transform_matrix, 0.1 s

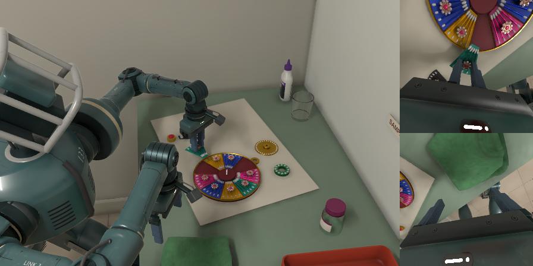R 349 45 153, 0 0 -100, 0 -100 0, 110. L 285 432 69, 0 0 -100, -38 -92 0, 21. Base. Camera 672 -567 963, -28 73 -62, 94 33 -3
right matrix: 1.000 0.000 0.001 0.349 0.000 -1.000 -0.001 0.045 0.001 0.001 -1.000 0.153; gripper: 0.110
left matrix: 0.924 -0.383 -0.002 0.285 -0.383 -0.924 0.005 0.432 -0.004 -0.004 -1.000 0.069; gripper: 0.021
base: 0.000 0.000 0.000

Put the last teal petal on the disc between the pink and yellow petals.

right matrix: 1.000 0.000 0.000 0.349 0.000 -1.000 0.000 0.045 0.000 0.000 -1.000 0.153
left matrix: 0.993 -0.117 0.000 0.307 -0.117 -0.993 -0.004 0.407 0.001 0.004 -1.000 0.069; gripper: 0.018
